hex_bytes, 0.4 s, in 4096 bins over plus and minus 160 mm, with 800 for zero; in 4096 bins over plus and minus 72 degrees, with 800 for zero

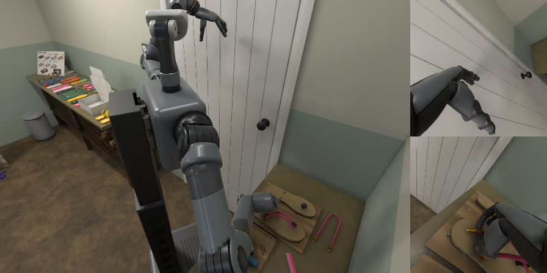R 246 831 568, 0 100 1, 61 -1 79, 0, tips 17 36 107, 25 53 109, 6 44 66, -13 41 59. L 32 189 1116, 19 95 27, -98 19 2, 96, tips 17 13 122, 29 -106 123, 6 -107 125, -18 -107 121. Base. Camera 848, -2 58 81, 100 3 0

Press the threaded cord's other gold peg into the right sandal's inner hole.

7F47FC7658047F37FFFFF80080080080080080080080D7EA7FE8177EC800800800800800800000800800800800800800800800800800800800800800800
